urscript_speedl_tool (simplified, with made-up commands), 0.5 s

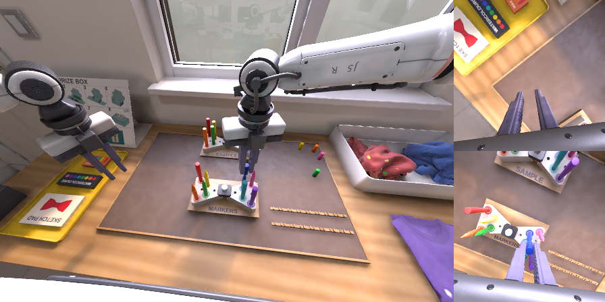R 56 354 262, 0 100 -1, 99 0 16, 15. L -329 370 262, 0 100 0, 58 0 81, 25. Base. Camera 528, 0 73 68, 100 0 0

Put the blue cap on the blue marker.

right: speedl(in_tool([0.001, 0.000, 0.061, 0.00, 0.00, 0.00]), a=5)
right: rq_move(241)
left: speedl(in_tool([0.000, 0.000, 0.000, 0.00, 0.00, 0.00]), a=5)
left: rq_move(206)
set_base([0.000, 0.000, 0.000])
